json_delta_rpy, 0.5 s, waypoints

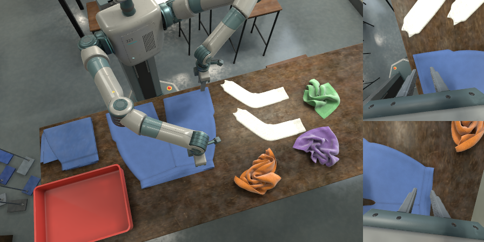R 778 -57 112, 0 0 -100, 94 -35 0, 45. L 435 190 112, 0 0 -100, 94 -34 0, 45. Base. Camera 1012 -235 1238, -36 18 -91, 51 86 -4

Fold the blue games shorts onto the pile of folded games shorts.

{"right": {"position": {"x": -2.3, "y": 0.0, "z": 1.6}, "rotation": {"roll": 0.0, "pitch": 0.2, "yaw": 0.0}}, "left": {"position": {"x": -1.9, "y": -0.4, "z": 1.5}}, "base": {"forward": 27.2, "left": 1.5, "turn_left": 5.0}}
